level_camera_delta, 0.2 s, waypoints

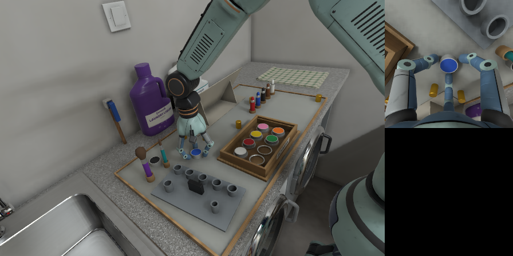R -54 443 528, 0 100 -1, -90 1 43, 47, tips 0 -32 146, 27 16 147, -27 16 146. Base. Camera 475, -8 55 83, 99 15 0

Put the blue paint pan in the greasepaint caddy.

R500501500500500500490t500505500i495497500m504498500
